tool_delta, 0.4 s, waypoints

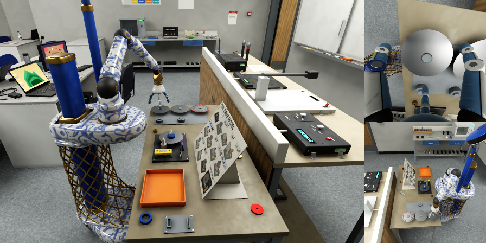R -169 639 1479, 1 100 0, 94 -1 -34, 142, tips 0 -82 147, 71 41 147, -71 41 147. Base. Camera 1512, 0 47 88, 100 0 0

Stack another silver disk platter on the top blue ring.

R502503544500500500499t500500500i500500500m500500500 B500500500
